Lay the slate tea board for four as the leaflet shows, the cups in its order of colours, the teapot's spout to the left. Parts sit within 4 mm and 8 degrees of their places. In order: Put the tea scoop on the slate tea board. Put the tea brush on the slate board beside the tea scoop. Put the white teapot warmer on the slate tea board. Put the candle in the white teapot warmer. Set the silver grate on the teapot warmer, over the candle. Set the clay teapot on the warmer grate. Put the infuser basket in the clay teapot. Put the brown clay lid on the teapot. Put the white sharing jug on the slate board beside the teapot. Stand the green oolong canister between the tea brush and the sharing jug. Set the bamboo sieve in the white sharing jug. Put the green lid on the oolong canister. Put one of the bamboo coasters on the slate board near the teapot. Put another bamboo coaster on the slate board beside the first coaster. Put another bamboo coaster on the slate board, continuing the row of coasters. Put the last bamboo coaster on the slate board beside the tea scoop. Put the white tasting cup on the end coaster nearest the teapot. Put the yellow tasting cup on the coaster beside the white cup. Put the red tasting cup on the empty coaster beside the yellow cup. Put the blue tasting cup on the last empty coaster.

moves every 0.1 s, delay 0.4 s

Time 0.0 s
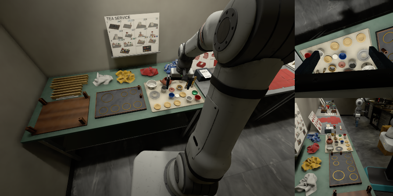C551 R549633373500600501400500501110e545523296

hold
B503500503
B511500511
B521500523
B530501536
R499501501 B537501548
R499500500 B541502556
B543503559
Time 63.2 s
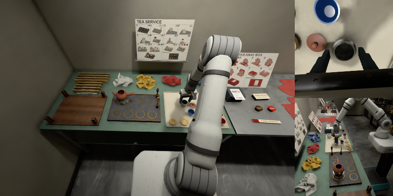C551 R577692393500600499401500483063e564558341

hold
hold
hold
hold
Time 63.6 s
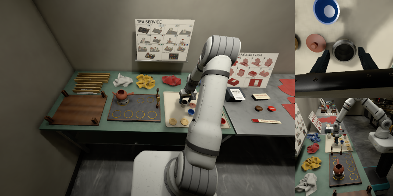C551 R577693393500600500401500484063e564558342

hold
hold
R499488500
R497474500
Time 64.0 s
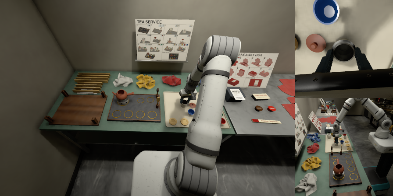C551 R577693393500600500401500484047e564558342

R487463501
R476460502
R464465502
R456473502
R452480504
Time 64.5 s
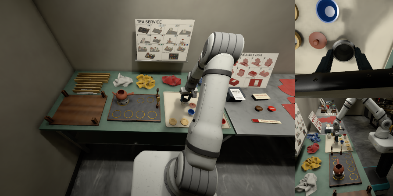C551 R577687393500600500401500484047e563554339

R450485504
R448488504
R448490504
R448491504
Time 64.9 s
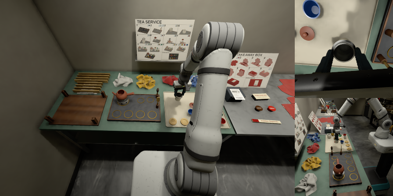C551 R562672394500600500401500484047e553545332

R448491504
R448491504
R448491503
R448491503
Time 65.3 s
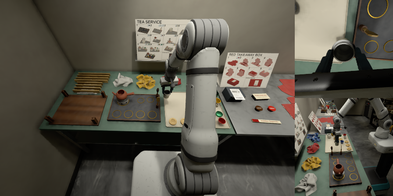C551 R537666395500600500401500484047e542543330

R448491504
R448491504
R448491504
R448491504
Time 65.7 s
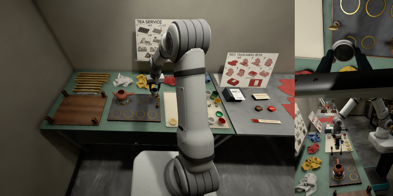C551 R514662397500600500401500484047e530543329

R448491504
R447492504501500500500
R447494504
R449497503
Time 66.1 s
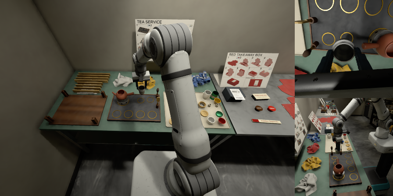C551 R491658398500600500401500484047e520545328

R453500503
R465506503
R478510502
R490508501
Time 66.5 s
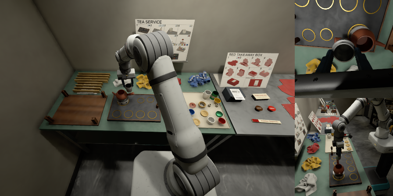C551 R468655400501600500401501484047e508550329

hold
hold
hold
R501504499499501500500
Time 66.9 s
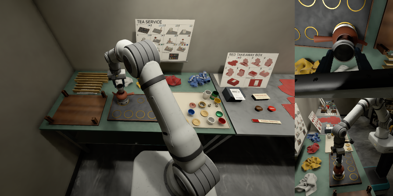C551 R454658400500600500401500484047e500558331

R501510499
R500516500
R500518500
R500520500
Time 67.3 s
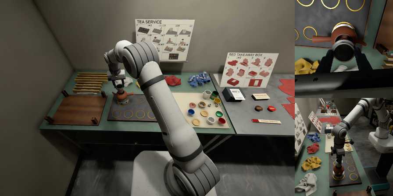C551 R454658400500600500401500484047e499558331

R500519499
R500514500
R500508500
R501504500
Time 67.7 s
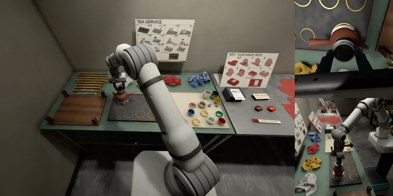C551 R454666400500600499401500485047e498561333

R500501500500500500512
hold
hold
R500500499
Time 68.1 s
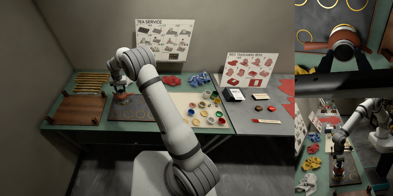C551 R454671400500600499401500485047e497564334

hold
hold
hold
R501487500
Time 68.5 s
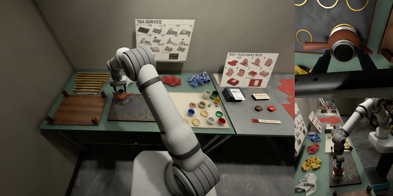C551 R454671400500600499401500485059e497564335

R504474500500501500471
R512473499
R522481498500502500500
R536492498
R547501497500501500500
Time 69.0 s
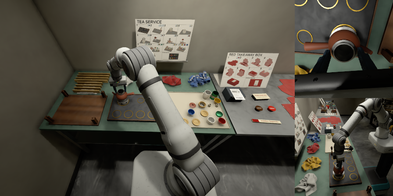C551 R454670400500600499401500484059e498563334

R552506496500501500500
R552509496500502500500
R552510496
R552509496500501500500
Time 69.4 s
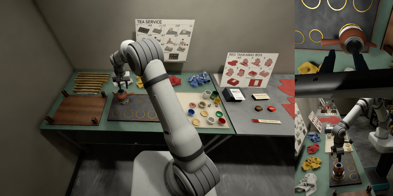C551 R464661400500600500401500487033e504555331

R552509496500502499500
R552509496
R551510497500501500500
R552510497500502500500
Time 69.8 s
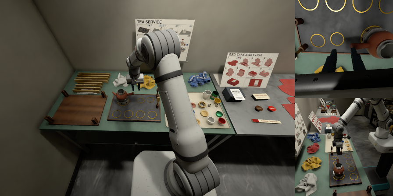C551 R486665398499600500401499489030e515549331

R552509496
R552509496500501499500
R552510496500502500500
R552510496
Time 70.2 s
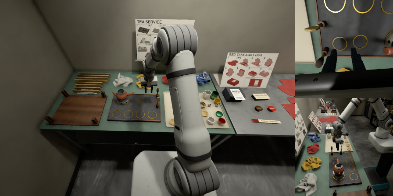C551 R509669397499600500400499491030e526547332

R552510497500501499500
R551509497500501499500
R551509496500502500500
R552509496
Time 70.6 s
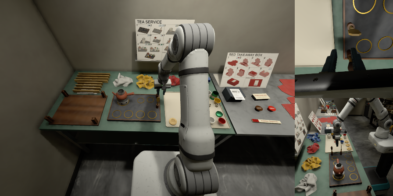C551 R532674396499600500400499494030e538546334

R552510497500502499500
R551510497
R551510496500501499500
R551511496500502500500
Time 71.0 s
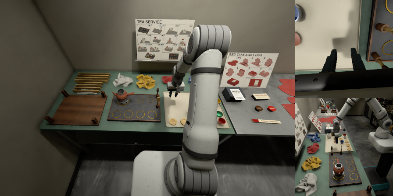C551 R552677395499600500400499495030e550548335

R548513497
R541516497500501500500
R527517498500501499500
R513517499500502499500
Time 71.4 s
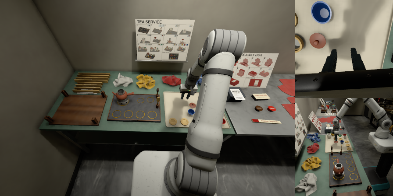C551 R578683393500600500400500498030e563552337

R504511500
R500504500
hold
hold
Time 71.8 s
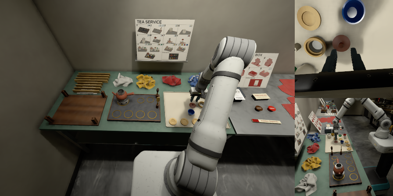C551 R595689393499600500400499500030e574558339

R500511500501500500500
R500522500
R500519500
R499509500
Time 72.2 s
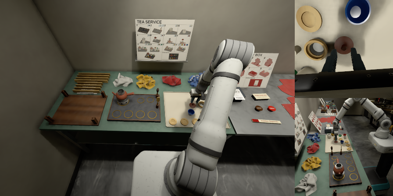C551 R596692392500600500400500501030e575561340

R499502500
hold
R501500500500500500478
hold
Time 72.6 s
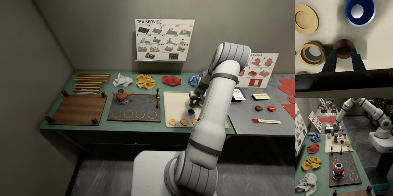C551 R596699392500600500400500501030e576565342

R500500500
hold
hold
hold
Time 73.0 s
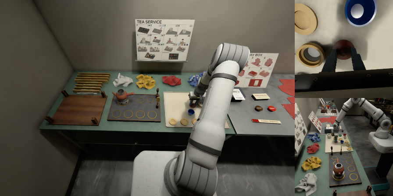C551 R596700392500600500400500501028e576565343

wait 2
R497488500
R492475500
R479468501
R465469502
